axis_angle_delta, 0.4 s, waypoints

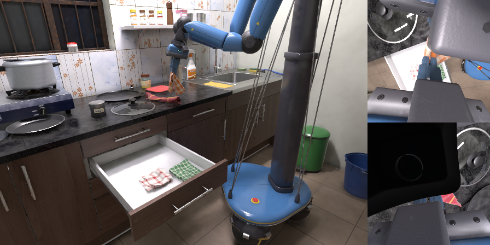R 538 -73 1006, 22 20 -95, 96 15 25, 7. L 526 7 1017, 27 -15 -95, -96 -15 -25, 3. Base. Camera 471 1151 1182, 1 -93 -37, -100 0 -4

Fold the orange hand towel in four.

right position: 0.2 0.4 -0.1; rotation: -0.91 0.40 0.13 0.3; gripper: 0.5
left position: 0.2 0.4 -0.1; rotation: -0.88 0.47 0.08 0.3; gripper: 0.4
base: 3.6 2.6 11.3
